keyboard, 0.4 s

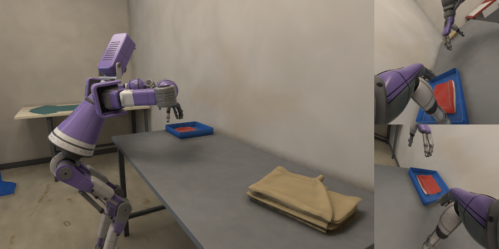R -89 307 1516, 4 100 -3, 48 1 88, 96, tips 15 -12 123, 21 106 124, 4 106 126, -13 106 121. L -166 284 1837, 25 97 -6, -74 23 64, 96, tips 15 12 123, 21 -106 124, 4 -106 126, -13 -106 122. Base. Camera 1273, 0 22 98, 100 1 0

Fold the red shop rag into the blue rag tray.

R> d2 r5 s47 i1 e6 j1 L> a25 r9 s7 k2 l1
